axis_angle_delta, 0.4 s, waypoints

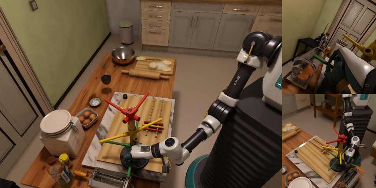R 635 -261 889, 49 -20 -85, 60 -64 49, 2, tips 19 34 106, 19 58 109, 7 45 63, -10 43 56, -22 42 51. Base. Camera 802 108 1712, -40 -61 -69, -82 58 -3

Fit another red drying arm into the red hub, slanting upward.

position: -0.6 0.9 1.8; rotation: 0.42 -0.85 0.30 2.7; gripper: 1.1; thumb: -0.1 -0.6 0.0; index: -0.1 0.8 -0.1; middle: 0.0 -0.2 0.8; ring: 0.0 -0.2 0.6; little: 0.0 -0.2 0.4
base: 0.0 0.0 0.0
